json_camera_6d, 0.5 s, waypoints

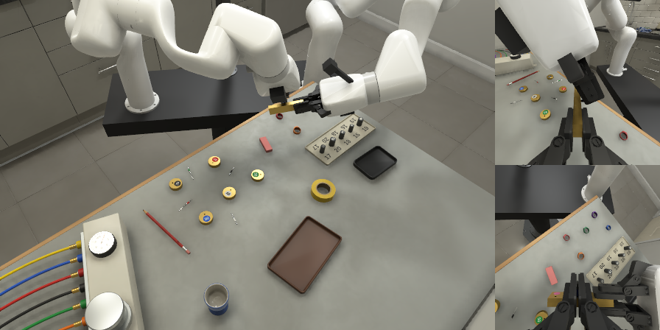R 89 -180 884, 24 19 95, 97 -14 -22, 2. L 144 -154 886, -94 19 29, 4 -77 63, 11. Camera 757, 0 -63 -77
{"right": {"position": [0.089, -0.180, 0.884], "rotation": [-0.093, -0.971, 0.222, 0.966, -0.142, -0.217], "gripper": 0.002}, "left": {"position": [0.144, -0.154, 0.886], "rotation": [-0.340, -0.607, -0.718, 0.041, -0.772, 0.634], "gripper": 0.011}}

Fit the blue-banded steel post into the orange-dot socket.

{"right": {"position": [0.088, -0.183, 0.886], "rotation": [-0.082, -0.972, 0.221, 0.965, -0.133, -0.225], "gripper": 0.000}, "left": {"position": [0.143, -0.156, 0.888], "rotation": [-0.337, -0.609, -0.718, 0.053, -0.773, 0.632], "gripper": 0.000}}
